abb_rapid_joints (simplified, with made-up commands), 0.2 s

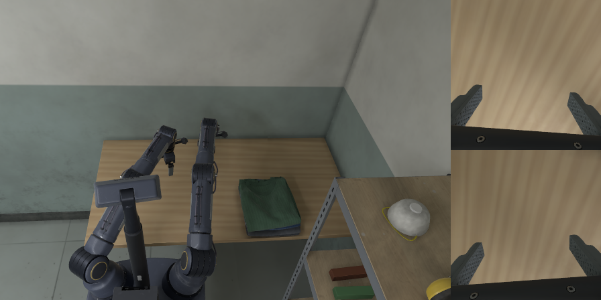R joints -7 62 -28 29 7 85 -114, 689 -252 244, 10 3 -100, -95 -30 -10, 110. L joints -38 73 -34 30 10 85 130, 628 -60 242, 10 3 -99, -95 -30 -11, 110. Torso joints 553. Base. Camera -657 -145 1603, 71 -11 -70, -7 -99 8
T_ROB_R: MoveAbsJ [-6.8,61.8,-28.2,28.8,6.9,84.6,-114.4], v10, fine, tool0;
T_ROB_R: g_MoveTo 109.8;
T_ROB_L: MoveAbsJ [-37.7,72.6,-33.9,30.1,9.9,84.9,130.2], v10, fine, tool0;
T_ROB_L: g_MoveTo 110.0;
Set_torso [552.8];
Set_base [0.0,0.0,0.0];

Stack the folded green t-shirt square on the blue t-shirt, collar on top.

T_ROB_R: MoveAbsJ [-6.9,61.6,-28.1,29.1,6.9,84.5,-114.4], v40, fine, tool0;
T_ROB_L: MoveAbsJ [-37.7,72.4,-33.8,30.2,9.9,84.9,130.1], v40, fine, tool0;
Set_base [0.5,-1.1,0.0];
